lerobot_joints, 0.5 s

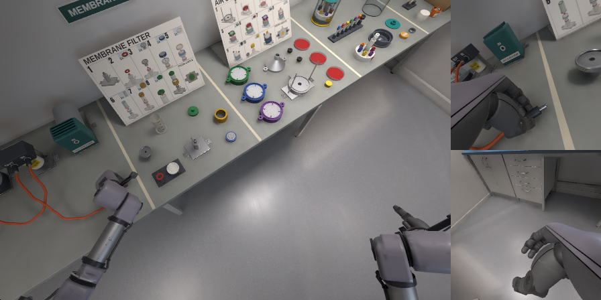R joints -16 37 129 2 -96 152, 396 -468 206, 70 3 -71, -39 -82 -41, 45, tips 15 17 124, 23 77 126, 5 77 125, -11 40 66, -27 38 59. L joints -23 20 105 -18 -69 84, 316 460 15, 7 -3 -100, -38 -93 0, 8, tips 15 -34 124, 21 -58 126, 5 -56 125, -11 -40 62, -27 -38 56. Torso joints 538. Base. Camera 217 14 827, 38 9 -92, 24 -97 0
{"right_j1.pos": -16.5, "right_j2.pos": 37.2, "right_j3.pos": 129.0, "right_j4.pos": 2.4, "right_j5.pos": -95.9, "right_j6.pos": 152.2, "right_grip.pos": 47, "right_thumb_x.pos": 15.2, "right_thumb_y.pos": 16.8, "right_thumb_z.pos": 124.2, "right_index_x.pos": 23.2, "right_index_y.pos": 77.4, "right_index_z.pos": 125.6, "right_middle_x.pos": 5.0, "right_middle_y.pos": 77.0, "right_middle_z.pos": 125.3, "right_ring_x.pos": -11.3, "right_ring_y.pos": 40.3, "right_ring_z.pos": 65.8, "right_little_x.pos": -27.1, "right_little_y.pos": 37.8, "right_little_z.pos": 59.1, "left_j1.pos": -23.4, "left_j2.pos": 20.1, "left_j3.pos": 104.6, "left_j4.pos": -18.1, "left_j5.pos": -68.6, "left_j6.pos": 84.4, "left_grip.pos": 8, "left_thumb_x.pos": 14.6, "left_thumb_y.pos": -33.6, "left_thumb_z.pos": 124.3, "left_index_x.pos": 21.4, "left_index_y.pos": -57.9, "left_index_z.pos": 126.2, "left_middle_x.pos": 5.0, "left_middle_y.pos": -55.5, "left_middle_z.pos": 125.1, "left_ring_x.pos": -11.4, "left_ring_y.pos": -40.0, "left_ring_z.pos": 61.8, "left_little_x.pos": -27.2, "left_little_y.pos": -37.9, "left_little_z.pos": 56.0, "t1.pos": 537.9, "forward.pos": 0.0, "left.pos": 0.0, "turn_left.pos": 0.0}

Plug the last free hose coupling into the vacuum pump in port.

{"right_j1.pos": -16.4, "right_j2.pos": 37.1, "right_j3.pos": 129.0, "right_j4.pos": 2.3, "right_j5.pos": -95.9, "right_j6.pos": 152.1, "right_grip.pos": 47, "right_thumb_x.pos": 15.1, "right_thumb_y.pos": 16.3, "right_thumb_z.pos": 124.4, "right_index_x.pos": 23.7, "right_index_y.pos": 77.5, "right_index_z.pos": 125.4, "right_middle_x.pos": 5.0, "right_middle_y.pos": 77.6, "right_middle_z.pos": 125.3, "right_ring_x.pos": -11.5, "right_ring_y.pos": 40.3, "right_ring_z.pos": 65.9, "right_little_x.pos": -27.4, "right_little_y.pos": 37.7, "right_little_z.pos": 59.2, "left_j1.pos": -23.3, "left_j2.pos": 24.1, "left_j3.pos": 109.9, "left_j4.pos": -13.0, "left_j5.pos": -76.8, "left_j6.pos": 89.2, "left_grip.pos": 0, "left_thumb_x.pos": 18.5, "left_thumb_y.pos": -65.7, "left_thumb_z.pos": 110.4, "left_index_x.pos": 19.4, "left_index_y.pos": -38.9, "left_index_z.pos": 119.2, "left_middle_x.pos": 5.0, "left_middle_y.pos": -42.3, "left_middle_z.pos": 118.2, "left_ring_x.pos": -11.4, "left_ring_y.pos": -41.0, "left_ring_z.pos": 57.9, "left_little_x.pos": -27.2, "left_little_y.pos": -39.1, "left_little_z.pos": 52.0, "t1.pos": 537.9, "forward.pos": 0.1, "left.pos": 0.0, "turn_left.pos": 0.0}
